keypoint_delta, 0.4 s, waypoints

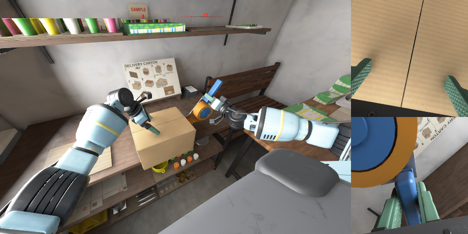R 184 333 572, -41 -1 91, -77 -53 -35, 22. L -113 411 428, 45 86 22, 43 0 -90, 109. Base. Head -27 40. Camera 597, 0 65 76, 100 0 0

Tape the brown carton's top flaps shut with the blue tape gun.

R493479497482490492516512507 L500508500502500496498500504 B500500500
